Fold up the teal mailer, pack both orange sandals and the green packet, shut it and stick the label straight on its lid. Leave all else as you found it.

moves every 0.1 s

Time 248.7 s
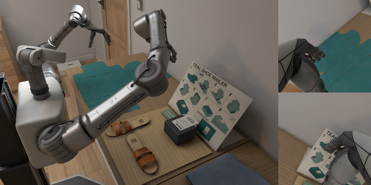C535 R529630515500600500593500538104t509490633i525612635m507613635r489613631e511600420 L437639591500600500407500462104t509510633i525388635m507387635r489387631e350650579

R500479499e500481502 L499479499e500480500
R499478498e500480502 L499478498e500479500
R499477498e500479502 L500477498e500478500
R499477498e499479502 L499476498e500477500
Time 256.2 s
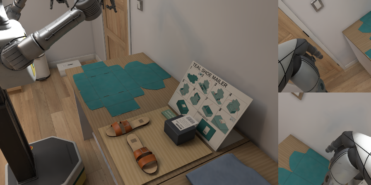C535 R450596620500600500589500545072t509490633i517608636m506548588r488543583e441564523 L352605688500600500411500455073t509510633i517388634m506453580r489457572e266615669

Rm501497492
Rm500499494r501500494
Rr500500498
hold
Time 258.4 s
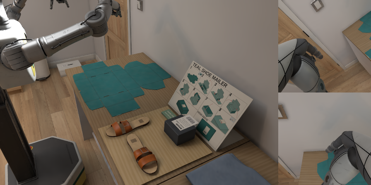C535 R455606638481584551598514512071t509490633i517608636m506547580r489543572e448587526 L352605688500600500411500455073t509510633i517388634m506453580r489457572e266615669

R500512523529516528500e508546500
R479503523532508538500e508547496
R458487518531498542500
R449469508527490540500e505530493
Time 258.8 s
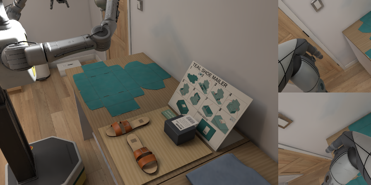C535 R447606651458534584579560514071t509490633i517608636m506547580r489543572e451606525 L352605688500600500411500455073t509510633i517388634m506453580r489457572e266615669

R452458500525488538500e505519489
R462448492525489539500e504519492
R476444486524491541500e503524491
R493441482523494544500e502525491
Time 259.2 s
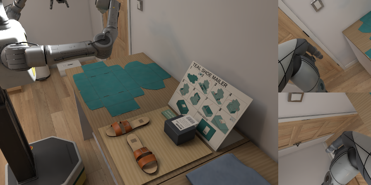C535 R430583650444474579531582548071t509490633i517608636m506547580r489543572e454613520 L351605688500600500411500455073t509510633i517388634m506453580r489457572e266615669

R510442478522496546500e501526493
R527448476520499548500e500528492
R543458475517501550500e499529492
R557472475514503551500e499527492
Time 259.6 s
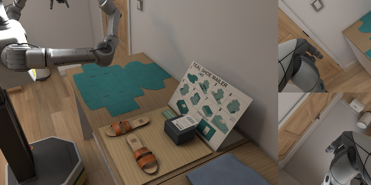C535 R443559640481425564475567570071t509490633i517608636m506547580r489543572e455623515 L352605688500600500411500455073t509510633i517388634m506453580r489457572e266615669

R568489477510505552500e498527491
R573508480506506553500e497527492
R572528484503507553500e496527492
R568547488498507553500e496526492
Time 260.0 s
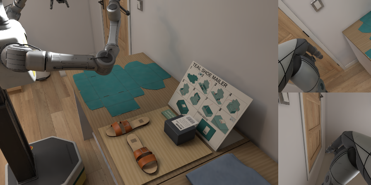C535 R472560633538427556446532578071t509490633i517608636m506547580r489543572e455632510 L352605688500600500411500455073t509510633i517388634m506453580r489457572e266615669

R559563490494505552500e496524491
R546578492490504550500e496522490
R535587490487504548500e496520490
R528593485484504546500e498517486
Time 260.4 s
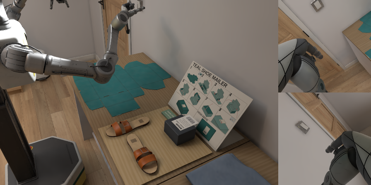C535 R498591629580479557441496581071t509490633i517608636m506547580r489543572e453642505 L352605688500600500411500455073t509510633i517388634m506453580r489457572e266615669

R527593474482505542500e501511481
R529589460480506539500e504505476
R528583447478506536500e505500472
R523576439478505533500e506497470
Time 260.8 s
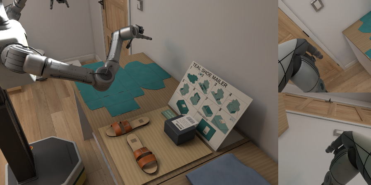C535 R512639612575550544456487589071t509490633i517608636m506547580r489543572e454647494 L352605688500600500411500455073t509510633i517388634m506453580r489457572e266615669

R515565436480504530500e506494471
R505556436482502529500e504495472
R497544439484500527500
R490535443486498525500
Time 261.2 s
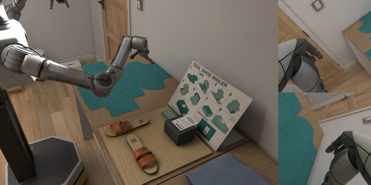C535 R514666585547585524463494593071t509490633i517608636m506547580r489543572e455646480 L352605688500600500411500455073t509510633i517388634m506453580r489457572e266615669

R486526448489497523500
R485518453491496521500
R485513459492496518500
R485507465494496516500
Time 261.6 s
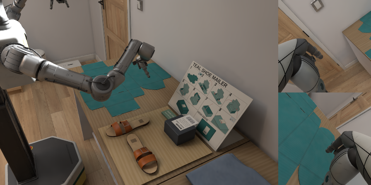C535 R507675566521597514460495592071t509490633i517608636m506547580r489543572e456644470 L352605688500600500411500455073t509510633i517388634m506453580r489457572e266615669

R486504470496496514500e501494489 L499499499
R488502474497497511500e501494490
R491500480498497509500e500496494
R493499486498497507500e501496499
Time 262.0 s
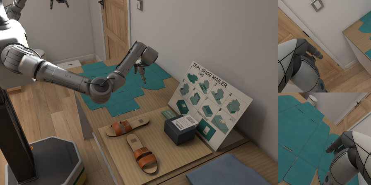C535 R500677553500600509456492589071t509490633i517608636m506547580r489543572e455643464 L352605688500600500411500455073t509510633i517388634m506453580r489457572e266615669

R495499491
R498499495
R499499497500500501500
hold
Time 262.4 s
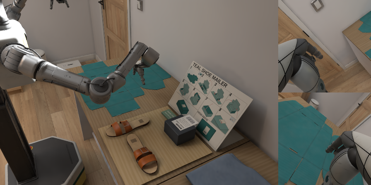C535 R498677550496600508455491589071t509490633i517608636m506547580r489543572e455642463 L352605688500600500411500455073t509510633i517388634m506453580r489457572e266615669

hold
hold
hold
hold
R499499498
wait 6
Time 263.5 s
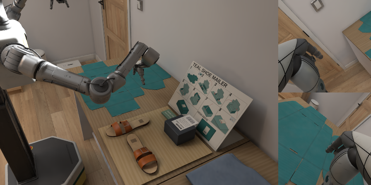C535 R498677550496600508455491589071t509490633i517608636m506547580r489543572e455642463 L352605688500600500411500455073t509510633i517388634m506453580r489457572e266615669

R499501499t501505501i499500500 L507506495500504500500t501495501i500508502
R499504499t501508501i499497500 L517515491500508499500t501492501i499511502
R500507498t502510501i500493500 L527523487500512499500t502490501i500513501
R500509498t502510500i501491500 L533530485500516499500t502490500i500511500
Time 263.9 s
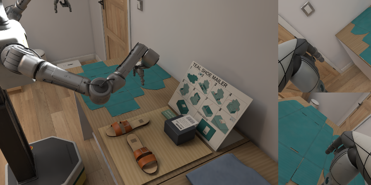C535 R498679550496600508455491589061t510498634i516603636m506547580r489543572e455643463 L358612685500600500406500465060t510502634i516399636m506453580r489457572e267616670

R500510499t501510499i500491499 L537533483500517498500t502491500i500509497
R499511499t502509497i500491496 L538534482500518498500t502491497i500509494
R499513499t502509493i500490492 L538535482500518498500t502491494i500509491
R499516499t502510491i500490490 L538535482499518498500t502490490i500509490
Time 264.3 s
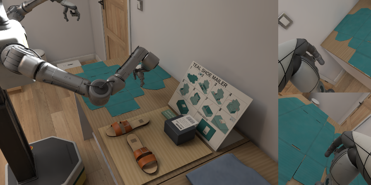C535 R498684550496600508455491589042t512510631i516590632m506547580r489543572e454645464 L375627678501600499400500490041t512490632i517412630m506453580r489457572e271615671

R499516499t502509492i500494495 L538535482499518497500t503491491i500504495
R499515498t501510499i501492499m500500499r500500498 L539534482499519497500t501496495i500503497e527507510
R499514498t500498501i500500499m501500500r500500499e498505503 L539534483500518497500t501498497e536521512
R499513499t500499498i500499497m501500500 L539535483500518497500t500499499e541534510
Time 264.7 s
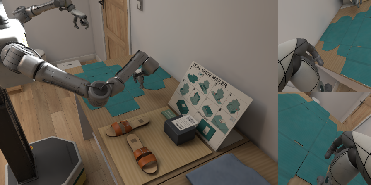C535 R498692550496600508455491589030t514518626i517582626m507547580r489543571e453647464 L394644671502600498402503520030t514482623i517418624m506453580r489457572e282617676

R500511499t500499496m500500501r500500501 L539536483500518498500t500499501
R500506499t500504498i500498499m499500500 L540534483500519498500t500497502i501505499m500500499r500500499
R499507499t501514499i502486496m499500497r500501498 L539535482500519498500t500500499i499500500m500499500
R499507499t500500499i500500499m500501500r500501500 L538534482500518498500t500498499i500503499m500500499
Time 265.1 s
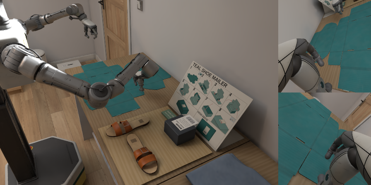C535 R498696550496600508455491589019t515525623i518574622m506547579r489544570e452650465 L411660664503600496412504547028t515480623i517420623m506453580r489457571e302633678

R499506499t500497499m500500501r500500501 L538534482500518498500t500500499i499497501m500500501
R499506499i499508502 L538534482500518498500r500500501
R499506499 L538534483500517498500
R499506499 L539534483500517498500
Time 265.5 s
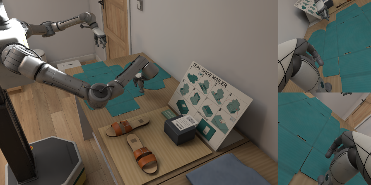C535 R498699550496600508455491589029t515520622i517582624m506547580r489543572e452651465 L428675657504600494427507569028t515480623i516418624m506453581r489457572e322644674

R499506499 L538534483500518498500
R499506498 L537534483500518498500
R499506498 L534533484500516498500
R499506499 L530532486500513499500
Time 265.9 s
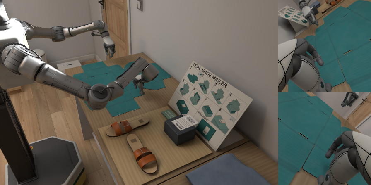C535 R498702550496600508455491589029t515519622i517582624m506547580r489543572e451653465 L444690650504600492448509585028t515480623i516418624m506453581r489457572e343651666

R499506500 L520527491501509499500
R499506500 L511522495501506499500
R498504500 L505519497
R498504500 L502519498500501499500
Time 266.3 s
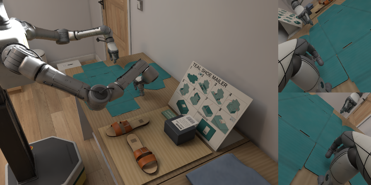C535 R498705550496600508455491589029t515519622i517582624m506547580r489543572e451654466 L449701648504600492454509589028t515480623i516418624m506453581r489457572e353654661

R499503500 L500518499
R499503499 L499514500
L499507499
L499502499
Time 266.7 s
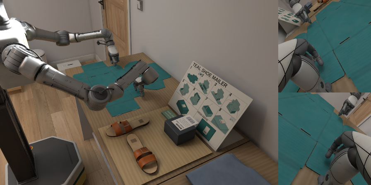C535 R498706550496600508455491589029t515519622i517582624m506547580r489543572e450654466 L449706647504600492455509589028t515480623i516418624m506453581r489457572e353656659

hold
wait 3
R499499500 L499498500
R499498501 L498497500
hold
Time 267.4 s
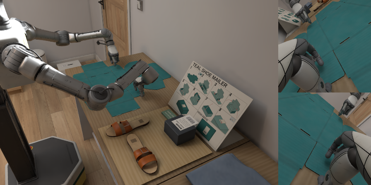C535 R498706550496600508455491589029t515519622i517582624m506547580r489543572e451654467 L449706648504600492455509589028t515480623i516418624m506453581r489457572e353656659

hold
L499499499
hold
R499501499 L499500499
R498503500 L499503499
R498504500 L498505500
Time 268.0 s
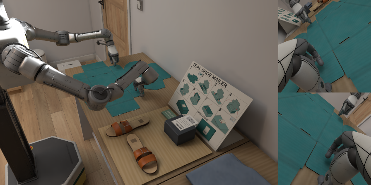C535 R498707550496600508455491589029t515519622i517582624m506547580r489543572e450655467 L449706647504600492455509589028t515480623i516418624m506453581r489457572e353656659

R499504500 L498505500
R499505500 L499504500
R499505500 L499504499
R499504499 L499504499
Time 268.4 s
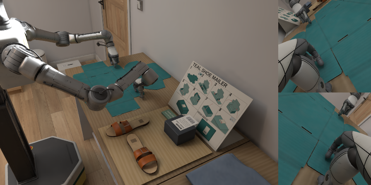C535 R498709550496600508455491589029t515519622i517582624m506547580r489543572e450656467 L449709648504600492455509589028t515480623i516418624m506453581r489457572e353657658

R499503499 L499503500
R499499500 L499498499
Rt500500501
hold
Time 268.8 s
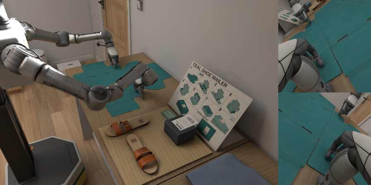C535 R498709550496600508455491589028t515520622i517582624m506547580r489543572e450656468 L449709647504600492455509589028t515480622i516418624m506453581r489457572e353658658

hold
hold
L499499500
R498499501 L500499499
R496500505 L502500495
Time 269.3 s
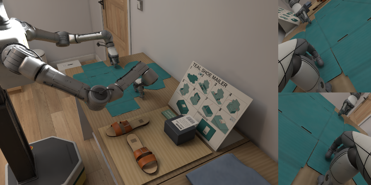C535 R498709551496600508455491589028t515520622i517582624m506547580r489543572e450656468 L449709647504600492455509589028t515480623i516418624m506453581r489457572e353658658

R494500508 L503500491
R493500509 L503500489
R494499508 L503499491
R496496505 L502496495
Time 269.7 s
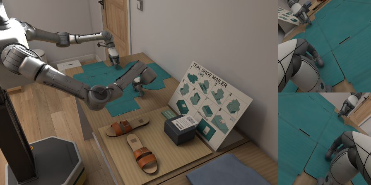C535 R496709554496600507455492589033t514515622i517582624m506547580r489543572e450656469 L450709644504600492455509589033t514484623i516418624m506453581r489457572e354658657

R498493503 L501493497t501495499
R498489502t501507500 L501489497t501493499
R497484502t502508500 L501485495t501492499
R496480504t502510499 L501481494t502491499
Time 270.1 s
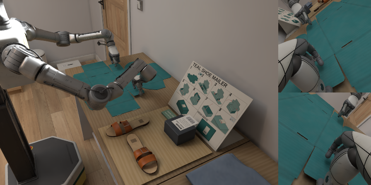C535 R496704554496600507455492589034t514514624i517582624m506547580r489543572e450655468 L451704643504600492454509589034t514486623i516418624m506453581r489457572e354657658

R495478507t502511498 L502479492t502489498
R494478510t502512498 L504478489t502489498
R492479513t502513498 L506479486t502488498
R490481516t503514498 L507481483t502487498
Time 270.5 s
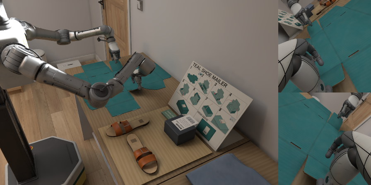C535 R494695558497600507456492589034t514514623i517582624m506547580r489543572e452652469 L453695640504600493454508589033t514485622i516418624m506453581r489457572e355654659

R489484519 L509485480t502486498
R487488522t503515498 L510489477t502486499
R486493525t503516498 L511493475t502486499
R484499527502499502500 L512499473498501500500t502486500
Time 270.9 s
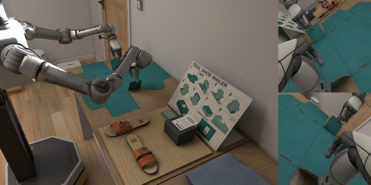C535 R490688567497600507455492589027t515521619i517582624m506547580r489543572e453650473 L457688632504600493455508589026t515478619i516418624m506453581r489457572e360652657

R484505527504499503500t502514500 L512505471496500499500
R484511525505500503500 L512511472495500498500
R486516524505500503500t500498503 L511516474494500498500t499502504
R487515523506500503500t499493504 L511514476494500497500t499505504
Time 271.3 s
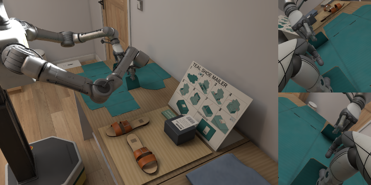C535 R484693578493599513455486588017t517531620i517582624m506547580r489543572e452654480 L463692620506599487455515588019t516470621i516418624m506453581r489457572e364655652

R487513519508501503500t499493503 L508513478493500496500t499506503
R488517515509500504500t499492503 L506517481492500495500t499507502
R492520512508500504500t499493501 L505520487493499495500t499507501
R495521509506500503500t499494501 L504521491494499496500t499506500
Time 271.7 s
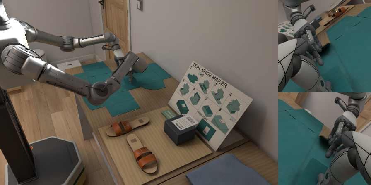C535 R480700585488596524456473586026t515522623i517582624m506547580r489543572e448660483 L466700613512597477456526586026t515478623i516418624m506453581r489457572e365662647

R497518506504500502500t499495500 L502519494496500498500
R498513502503500501500t499496500 L500514497497500498500t499503499
R498507500 L499508499
R499503499501501500500 L499503499499500499500t500502499
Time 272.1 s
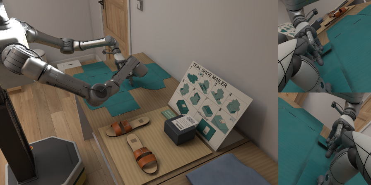C535 R480705586486595527456470585029t515519622i517582624m506547580r489543572e446664485 L467705612514595473457530585029t515480622i516418624m506453581r489457572e365665644

Rt500498500 L499501499
hold
R500495498499500499500e504494500 L498494501501500501500
R501481495496500498500 L497480504505500503500
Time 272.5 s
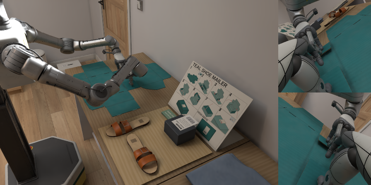C535 R480704586487596526457471585030t514519622i517582624m506547580r489543572e446663484 L467704612513596474456529585030t514481622i516418624m506453581r489457572e365665644

R504469489492500496500 L494469510508500504500t500501501
R508467480490500495500 L489468518510500505500e501474519
R513474472490500495500t500501500 L484474526510500505500t500499501e497476520
R516485465491500496500t500502500 L482484534509500505500t500498500
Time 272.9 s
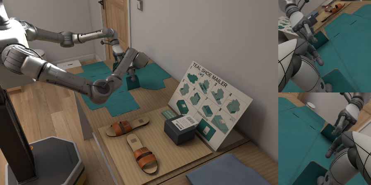C535 R485692576494599513455486588030t514518622i517582624m506547580r489543572e451655479 L461692622506599488455513588030t514482623i516418624m506453581r489457572e364656652

R509493466493499497500 L478493527506500504500
R490497473 L471496507
R471498476 L463498491
R460497475 L457498483
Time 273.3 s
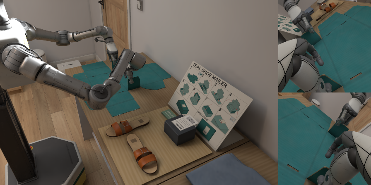C535 R479691564496600508455491589029t515519622i517582624m506547580r489543572e451654467 L448691625504600492454509589029t515481622i516418624m506453581r489457572e354656659

R457498472500500500500 L453498482
R458501469 L451500484
R461504467 L450504487
R464507464 L450507491
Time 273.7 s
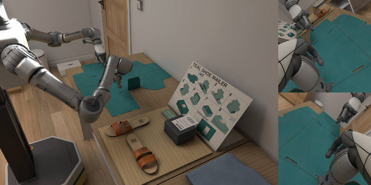C535 R462692550497600508455492589029t515519622i517582624m506547580r489543572e444658449 L427692618505600493454509589029t515481622i516418624m506453581r489457572e335660664

R466508462 L450508495
R467509461 L449509496
R468510461 L449510496
R468510461 L449510497
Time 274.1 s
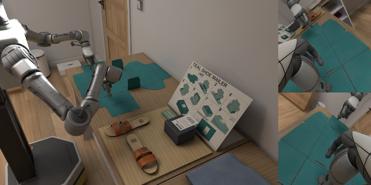C535 R448696534497600508455491589029t515519622i517582624m506547580r489543572e434659430 L406695617505600492454509589029t515481622i516418624m506453581r489457572e314662667

R469510462 L451510497
R471510464 L454511497
R476513471 L462513498
R484517482 L476517499
